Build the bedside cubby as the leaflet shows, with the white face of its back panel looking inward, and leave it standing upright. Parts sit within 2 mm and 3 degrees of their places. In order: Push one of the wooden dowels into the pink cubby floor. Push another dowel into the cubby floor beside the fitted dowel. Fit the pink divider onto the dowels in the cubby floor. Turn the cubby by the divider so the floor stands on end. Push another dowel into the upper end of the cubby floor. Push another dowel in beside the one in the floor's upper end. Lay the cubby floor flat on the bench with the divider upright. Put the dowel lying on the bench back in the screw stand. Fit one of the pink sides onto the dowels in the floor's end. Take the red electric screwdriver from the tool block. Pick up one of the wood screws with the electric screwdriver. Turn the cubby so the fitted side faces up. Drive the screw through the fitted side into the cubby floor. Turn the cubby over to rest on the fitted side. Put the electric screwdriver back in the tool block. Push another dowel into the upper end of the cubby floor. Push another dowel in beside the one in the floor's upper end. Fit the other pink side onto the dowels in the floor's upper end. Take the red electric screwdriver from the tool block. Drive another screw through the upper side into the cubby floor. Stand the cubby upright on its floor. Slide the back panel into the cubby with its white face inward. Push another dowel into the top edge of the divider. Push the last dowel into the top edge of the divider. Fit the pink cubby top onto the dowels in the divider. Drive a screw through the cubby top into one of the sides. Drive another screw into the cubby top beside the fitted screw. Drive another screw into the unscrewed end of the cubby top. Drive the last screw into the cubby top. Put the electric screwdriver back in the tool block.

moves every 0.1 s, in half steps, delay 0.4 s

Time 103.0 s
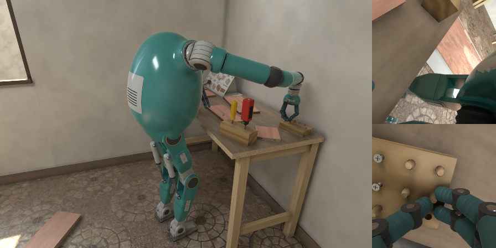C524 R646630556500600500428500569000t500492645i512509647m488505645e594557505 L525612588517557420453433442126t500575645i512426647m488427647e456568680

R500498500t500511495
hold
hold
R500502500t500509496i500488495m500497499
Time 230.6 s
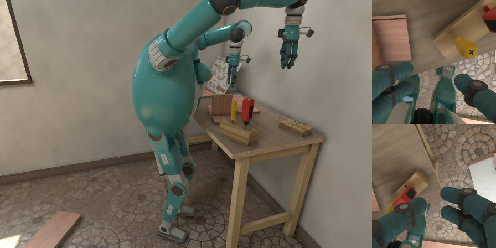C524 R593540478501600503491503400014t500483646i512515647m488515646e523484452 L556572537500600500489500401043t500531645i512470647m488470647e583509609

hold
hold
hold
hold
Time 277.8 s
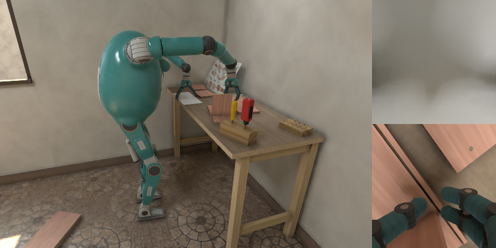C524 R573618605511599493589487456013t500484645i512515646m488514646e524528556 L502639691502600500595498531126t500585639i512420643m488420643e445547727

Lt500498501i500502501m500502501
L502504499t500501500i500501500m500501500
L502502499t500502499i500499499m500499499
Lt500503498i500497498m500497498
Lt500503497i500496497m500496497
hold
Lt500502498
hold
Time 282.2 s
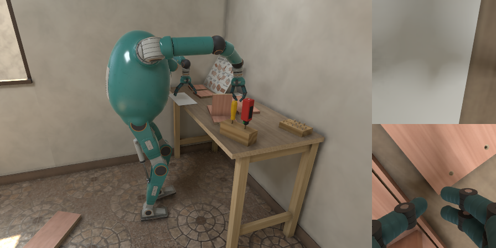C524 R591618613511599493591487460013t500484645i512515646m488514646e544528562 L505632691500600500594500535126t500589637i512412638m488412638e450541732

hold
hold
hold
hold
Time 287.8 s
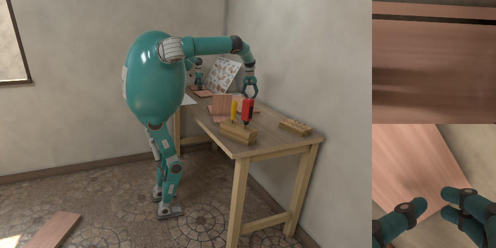C524 R606618620512599494592487463013t500484645i512515646m488514646e561528567 L527638762500600499482501598126t500589637i512412638m488412638e466548733

Li500510505m500511505
L500504500t500488506m500511505
hold
Lm500510505
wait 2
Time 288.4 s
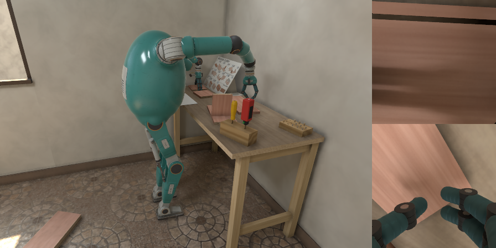C524 R606618620512599494592487463013t500484645i512515646m488514646e561528567 L527638762500600499481501598126t500589637i512414639m488414639e466548733

L497504501502506501500
L494504500502518501500
L487504500500526500500
L485504499500532500500
L485506499502534501500
L485504499501534503500
L485504501499534502500
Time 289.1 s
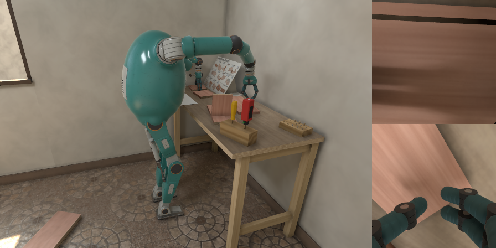C524 R606618620512599494592487463013t500484645i512515646m488514646e561528567 L527638762500600500489500599126t500588637i512414639m488414639e465548733

L485506501500534500500
L484504499500534500500
L484504499500534500500
L485506499500534500500
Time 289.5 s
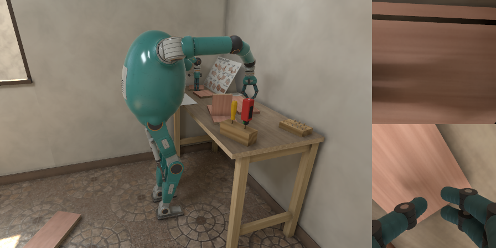C524 R606618620512599494592487463013t500484645i512515646m488514646e561528567 L524638762500600500512500599126t500588637i512414639m488414639e463547734

L485506499501534503500
L485504499501534503500
L484504499500534500500
L484506499500534500500
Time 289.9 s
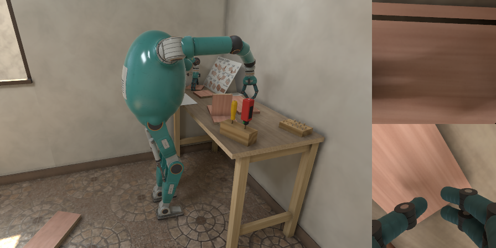C524 R606618620512599494592487463013t500484645i512515646m488514646e561528567 L521638763500600500535500594126t500588637i512414639m488414639e460546734

L485504499500534500500
L485504499500536500500
L485506499500536500500
L485504499499534502500
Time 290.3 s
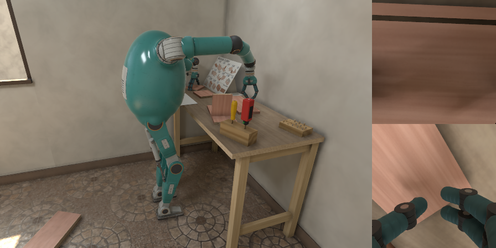C524 R606618620512599494592487463013t500484645i512515646m488514646e561528567 L519638762500600500558500582126t500589637i512414639m488414639e458545735

L483504501499534502500
L483506501500534500500
L485506499500534500500m500509504
L482504498499534502500
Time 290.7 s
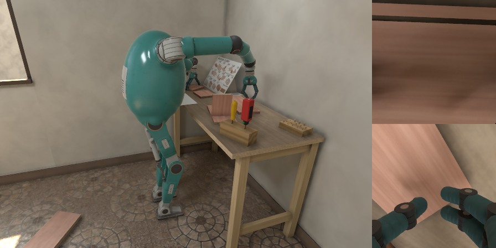C524 R606618620512599494592487463013t500484645i512515646m488514646e561528567 L516638762500600500576500565126t500589637i512414639m488414639e456545735

L474504496499534502500
L463506492500530500500
L446506485500520500500
L435504481499510502500
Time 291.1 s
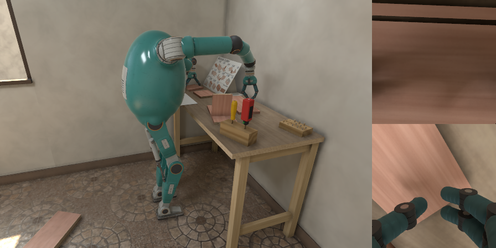C524 R606618620512599494592487463013t500484645i512515646m488514646e561528567 L514638762500600500587500549126t500589637i512414639m488414639e453544736

L432504478
L432506478
L430504477
L430504477
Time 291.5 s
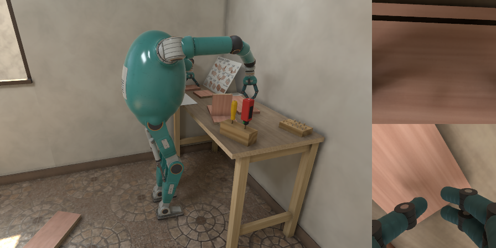C524 R606618620512599494592487463013t500484645i512515646m488514646e561528567 L505638760500600501594500533126t500589636i512414639m488415639e445539737

L432506478t500486508i500507504m500507504
L435504475
L436504469
L445506463
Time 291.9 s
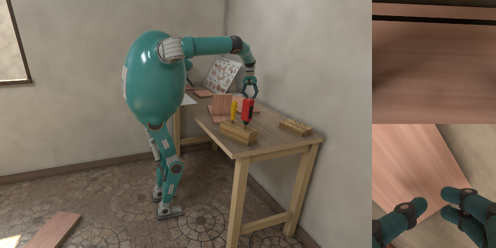C524 R606618620512599494592487463013t500484645i512515646m488514646e561528567 L490638755500600501595500532126t500589636i512414639m488415639e436531736

L460506460
L475506467
hold
L494506492
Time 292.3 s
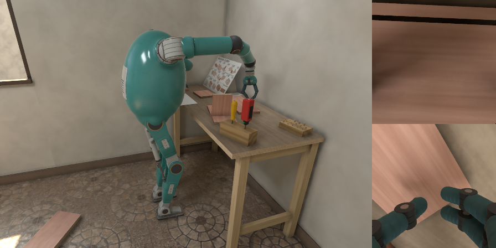C524 R606618620512599494592487463013t500484645i512515646m488514646e561528567 L479638751500600501595500532126t500589637i512414639m488414639e430524734

hold
hold
E508500
E531500
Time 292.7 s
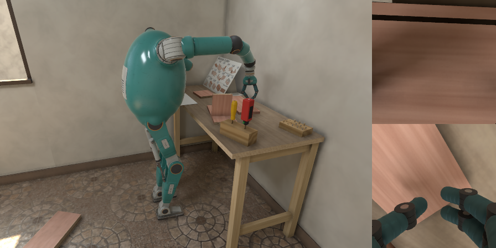C524 R606618620512599494592487463013t500484645i512515646m488514646e561528567 L475638746500600501595500532126t500589637i512414639m488414639e429522734

E564500
E597500
E619500
E625500
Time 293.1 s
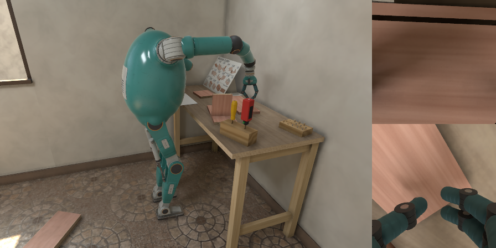C524 R606618620512599494592487463013t500484645i512515646m488514646e561528567 L475638745500600501595500532126t500589637i512413639m488414639e429522734

E613500
E585500
E550500
hold
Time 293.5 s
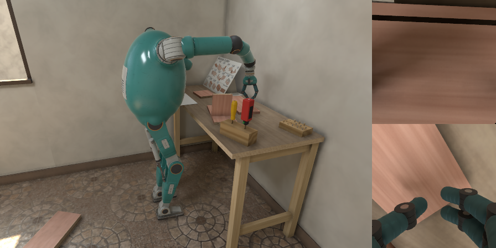C524 R606618620512599494592487463013t500484645i512515646m488514646e561528567 L475638745500600501595500532126t500589637i512413639m488414639e429522734

hold
hold
hold
hold
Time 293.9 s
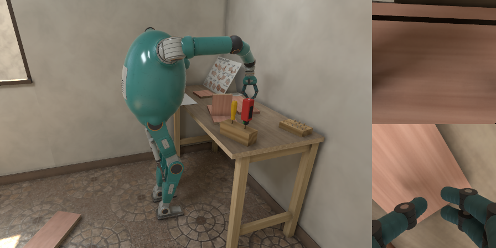C524 R606618620512599494592487463013t500484645i512515646m488514646e561528567 L475638745500600501595500532126t500589637i512413639m488414639e429522734

hold
E496500
E477500
E446500
E412500
E386500
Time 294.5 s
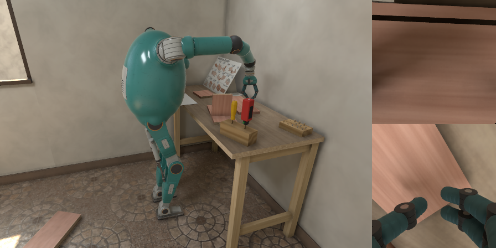C524 R606618620512599494592487463013t500484645i512515646m488514646e561528567 L475638745500600501595500532126t500589637i512413639m488414639e429522734

E375500
E382500
E405500
E440500
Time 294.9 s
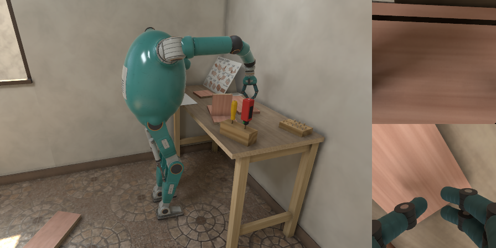C524 R606618620512599494592487463013t500484645i512515646m488514646e561528567 L475638745500600501595500532126t500589637i512413639m488414639e429522734

hold
hold
hold
hold
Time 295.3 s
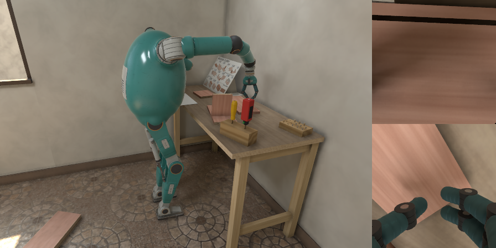C524 R606618620512599494592487463013t500484645i512515646m488514646e561528567 L475638745500600501595500532126t500589637i512413639m488414639e429522734

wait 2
L496506499
L485506495
L471504491
L473504491
hold
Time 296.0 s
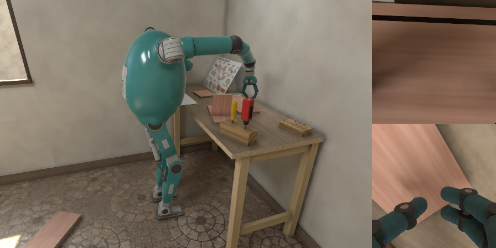C524 R606618620512599494592487463013t500484645i512515646m488514646e561528567 L475638745500600501595500532126t500589637i512413639m488414639e429522734

hold
hold
L496506499t500489506i500506503m500506503
Lt500496502i500502501m500502501
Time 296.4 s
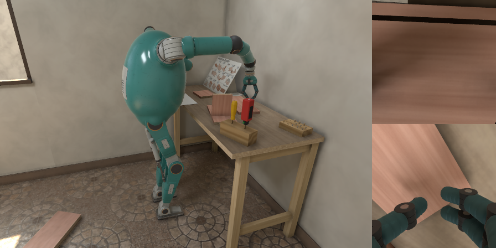C524 R606618620512599494592487463013t500484645i512515646m488514646e561528567 L472638744500600501595500531126t500589637i512414639m488414639e428520733

Lt500501500i500499500m500499500
L498504499t500502499i500498499m500498499
Lt500503498i500497498m500497498
L500500500t500503497i500496497m500497497
Lt500506494i500494495m500494495
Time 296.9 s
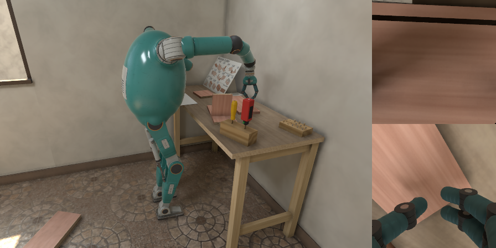C524 R606618620512599494592487463013t500484645i512515646m488514646e561528567 L471639744500600501595500532126t500590636i512412638m488412639e427520733

Lt500504496
Lt500502498
Li500499499
hold
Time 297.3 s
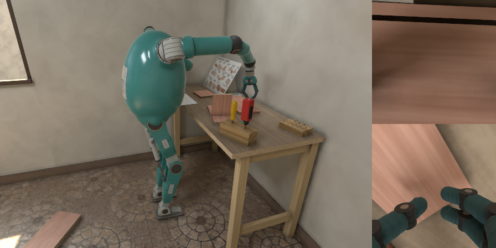C524 R606618620512599494592487463013t500484645i512515646m488514646e561528567 L471639744499600501595501532126t500593634i512409636m488410636e428520733

hold
L500500500
Le490506497
hold
Le489510496
hold
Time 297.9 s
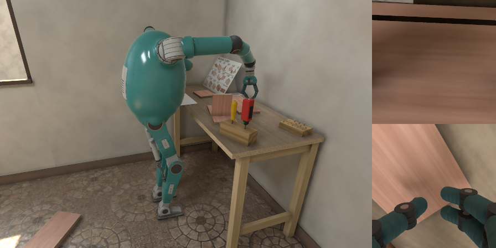C524 R606618620512599494592487463013t500484645i512515646m488514646e561528567 L471639744499600501595501532126t500596631i512406633m488406633e428520733

Le490510497
hold
Le487512496
L502500501e482516496
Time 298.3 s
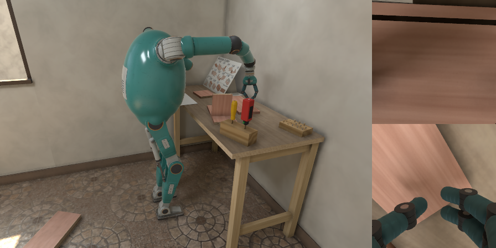C524 R606618620511599494592487463013t500484645i512515646m488514646e560528568 L471639744499600500595501532126t500596631i512406633m488406633e425522733

Le478518495
L504500499e480520496
L501502498500502500500e478524495
Le471528493
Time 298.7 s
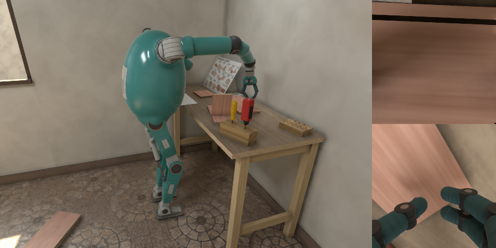C524 R606618620512599494592487463013t500484645i512515646m488514646e560528567 L471639744499600500595501532126t500596631i512406633m488406633e422525733

Le469536492
Le468542489
L503500499e464552486
Le465556484
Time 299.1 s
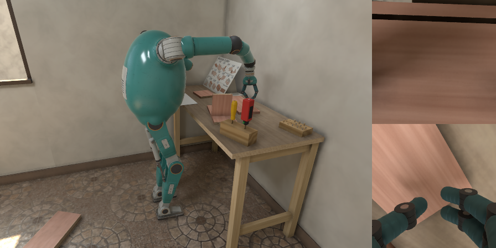C524 R606618620512599494592487463013t500484645i512515646m488514646e560528567 L471639744499600501595501531126t500596631i512406633m488406633e417530732

Le468556483
Le469562477
Le472570476
L502502501e479572474
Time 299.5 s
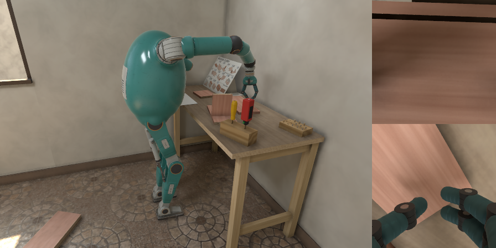C524 R606618620512599494592487463013t500484645i512515646m488514646e561528567 L471639744499600501595501531126t500596631i512406633m488406633e410541729

Le484572472
L503492499t500493505i500506504m500506504e487556475
L503462499t500487510i500512509m500512509e494514492
L496436499499502496500t500488509i500512508m500512508e481474500
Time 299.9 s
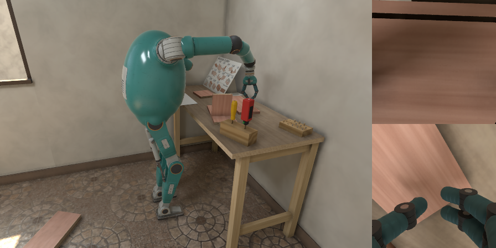C524 R606618620512599494592487463013t500484645i512515646m488514646e560528567 L471639744499600501595501531126t500596631i512406633m488406633e404555724

L478436495499506485500t500488508i500513508m500513508e450468480
L461450491501506471500t500488507i500514507m500514507e417488446
L447472487505504459500t500489505i500512505m500512505e392516406
L442486485508502450500t500491503i500511503m500511503e387530375
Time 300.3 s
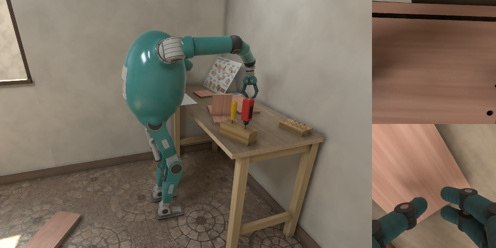C524 R606618620512599494592487463013t500484645i512515646m488514646e561528567 L470629744502600500595498530126t500585640i512416641m488416641e400559721

L442496485512500445500t500493501i500512501m500512501
L446504486514498446500i500512500m500512500
L454508487515498446500t500495500i500511500m500511500
L458516486517498447500t500491500i500511500m500511500
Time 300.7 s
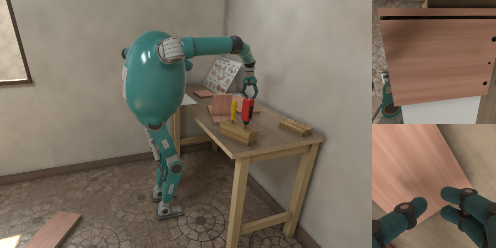C524 R606618620512599494592487463013t500484645i512515646m488514646e561528567 L459623741534594504590466527124t500572646i512431647m488431647e379561703

L464522488517496447500t500491500i500511500m500511500
L470528488517496449500t500491500i500511500m500511500
L478532489519496449500t500492500i500511500m500511500
L486532491520496452500t500492499i500511500m500511500
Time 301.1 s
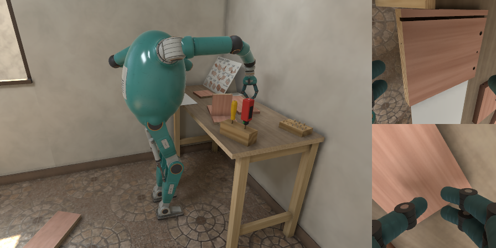C524 R606618620512599494592487463013t500484645i512515646m488514646e561528567 L450625739568572515568430522101t500563646i512446647m488446647e368571672

L492530491518496457500t500491499i500511500m500511500
L494526492514496464500t500490500i500512500m500512500
L496520494511496472500t500490500i500505500m500505500
L497514497508498482500t500490500i500505500m500505500
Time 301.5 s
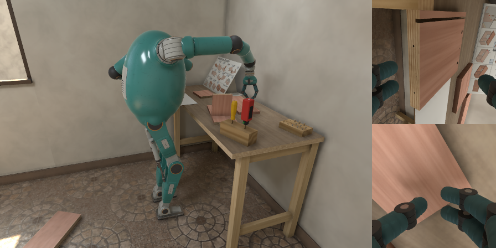C524 R606618620512599494592487463013t500484645i512515646m488514646e561528567 L446631737588539526537408513077t500553646i512459647m488459647e377588652

Lt500491500
L500502500501500498500t500500499
Lt500496499i500505499m500505499
Lt500495500i500501500m500501500
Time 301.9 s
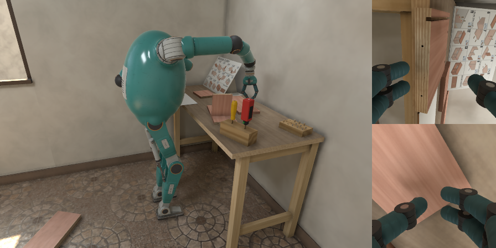C524 R606618620512599494592487463013t500484645i512515646m488514646e561528567 L445634735593521530520402507059t500542646i512466647m488466647e387597648

hold
Lt500495500i500499500m500499500
Li500502499m500502499
Lt500498500i500499500m500499500
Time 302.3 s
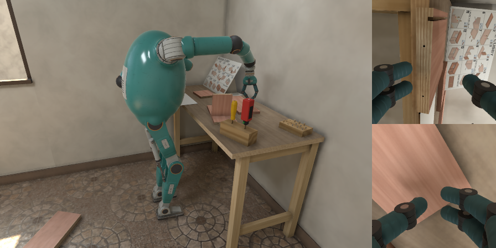C524 R606618620512599494592487463013t500484645i512515646m488514646e561528567 L445635735593520530518402506050t500537645i512470647m488470647e387598648

L502502501501500498500t500495500i500505500m500505500
L505508504503500490500
L509514505505500485500t500495500
L513516506506498481500t500498500i500501500m500501500
L515516507506498481500i500501500m500501500
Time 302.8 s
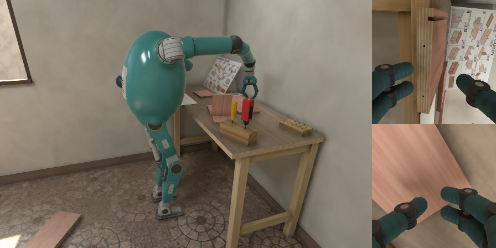C524 R606618620512599494592487463013t500484645i512515646m488514646e561528567 L445635735593520530519402506045t500532645i512470646m488470646e388598648

L522514509505500485500t500497500i500503500m500503500
L530510512504500489500t500500501i500501500m500501500
L538504512t500499500
L542502514i500499500m500499500
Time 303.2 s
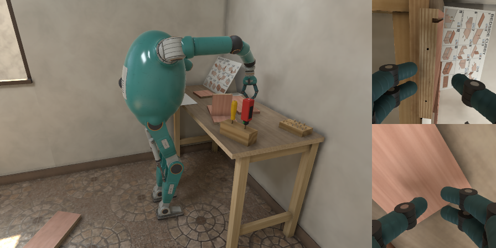C524 R606618620512599494592487463013t500484645i512515646m488514646e561528567 L447637737595507532507400503036t500527645i512474646m488474646e394603651

L540500513
L530500510
L517500506
hold
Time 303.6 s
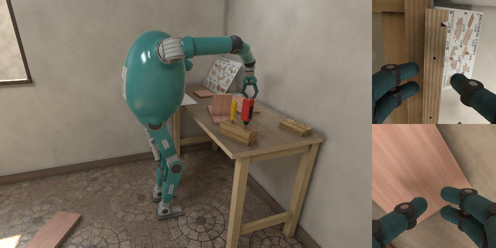C524 R606618620512599494592487463013t500484645i512515646m488514646e561528567 L454639739595500532500400500033t500526646i512476646m488476646e399606654

hold
hold
hold
Lt500496500i500505500m500505500
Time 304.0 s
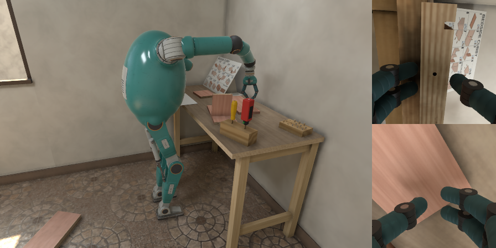C524 R606618620512599494592487463013t500484645i512515646m488514646e561528567 L460639741595500532500400501033t500526645i512475646m488475646e401607655

hold
Lt500496500i500505500m500505500
Lt500496500i500505500m500505500
Lt500496500i500505500m500505500
Lt500496500i500505500m500505500
Lt500496500i500505500m500505500
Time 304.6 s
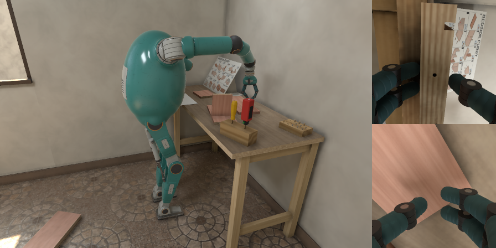C524 R606618620512599494592487463013t500484645i512515646m488514646e561528567 L460639741595500532500400501025t500522645i512480646m488480646e401607655

Lt500496500i500500499m500499500
Lt500496501i500499500m500499500
Lt500489495i500511496m500511496
Lt500472484i500526489m500526488
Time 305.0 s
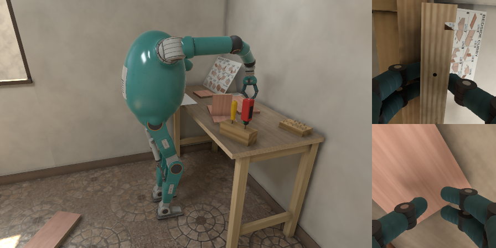C524 R606618620512599494592487463013t500484645i512515646m488514646e561528567 L459639741595500532500400501017t500518645i512483647m488483647e401607655

Lt500460470i500537479m500538479
Lt500459468i500537478m500537478
Li500537478m500537478
hold
hold
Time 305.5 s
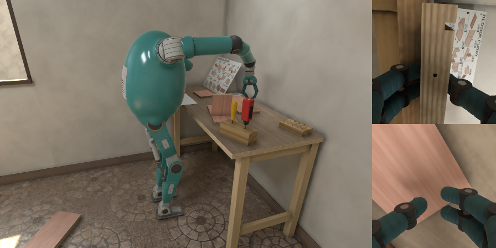C524 R606618620512599494592487463013t500484645i512515646m488514646e561528567 L460639741595500532500400501011t500514645i512486646m488485646e401607655

R490504465501496503500t500493500i500506500m500507500 L500476500
R477508429504492506500t500485500i500514500m500515500 L503454499502500501500
R468508403506490506500t500480500i500520500m500520500 L514442488505506504500
R461510393508490507500e507464387 L527446475505516510500
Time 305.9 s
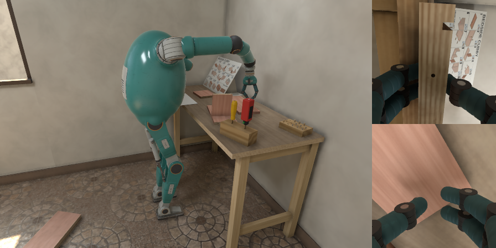C524 R606618619512599494592487463014t500484645i512515646m488515646e561528567 L460639741595501532500400501011t500513644i512485646m488485646e401607655

R457510392508488507500 L548456461509526518500
R452510396508488507500m500504500 L567466450513536525500
R445514398507490504500 L573472444516540528500
R437516402508490502500e477480402 L574472440516540528500
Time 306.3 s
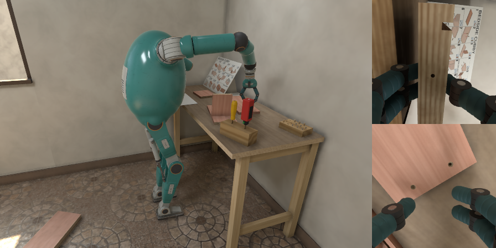C524 R600620601508600499595492469049t500466646i512532646m488532646e564521546 L463628738596504527505400498011t500513644i512485646m488485646e395604652

R427516409508488502500 L577472439516540528500
R420518417505490504500 L576472441518540529500
R415522426503490503500 L575472438518538529500
R414524434502490501500e467512426 L575472438516538528500
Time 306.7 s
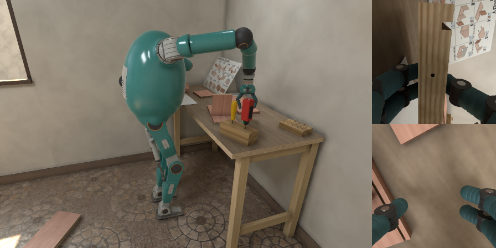C524 R588622579505600506597496477056t500463645i512536646m488536646e560516522 L478622726597523500523404483011t500513644i512485646m488485646e388598660

R421526445503492499500e469518435 L578472435516538528500e531480607
R432524457501494498500 L579472433518538529500e555484615
R447520470500496500500 L577470432520538530500e575482619
R461518479499496502500 L575474430520538530500
